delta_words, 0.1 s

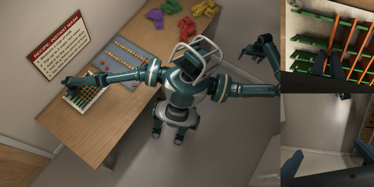R 672 1218 769, 0 100 0, -96 0 27, 110. L -535 1525 677, 1 100 -1, 62 0 79, 14. Base. Camera 2379, -3 91 40, 100 3 0

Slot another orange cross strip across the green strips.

R right 0 L up 21 tipaway 0 B500500500
